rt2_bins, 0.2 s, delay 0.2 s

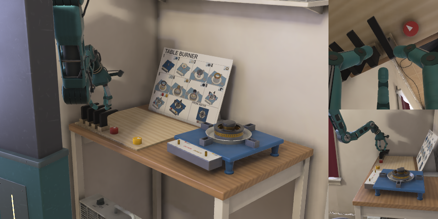R 476 207 112, 12 -4 -99, -96 -25 -10, 39, tips 0 -28 153, 24 14 153, -24 14 152. Base. Camera -923 -949 646, 81 50 -29, 52 -85 0

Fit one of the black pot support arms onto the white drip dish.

0 129 128 124 128 128 128 188 128 128 128 128 128 128 128 128 128 128 128 128
